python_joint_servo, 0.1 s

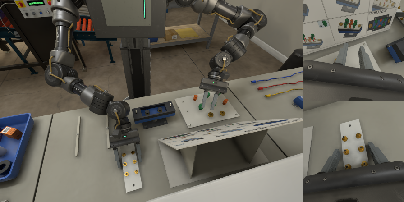R joints 50 9 -73 76 -12 -57 -105, 679 10 836, 75 18 -64, 23 -97 0, 72. L joints 5 72 -29 130 -25 -35 -100, 473 356 916, 72 -26 -64, -34 -94 0, 28. Torso joints 762. Camera 867 91 1429, -64 2 -76, 2 100 0
right.servo_j([0.872, 0.158, -1.273, 1.329, -0.205, -1.003, -1.834])
right.gripper.move(0.072)
left.servo_j([0.092, 1.265, -0.502, 2.261, -0.429, -0.603, -1.739])
left.gripper.move(0.028)
torso.move(0.762)

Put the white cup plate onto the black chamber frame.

right.servo_j([0.873, 0.158, -1.273, 1.328, -0.205, -1.002, -1.834])
right.gripper.move(0.032)
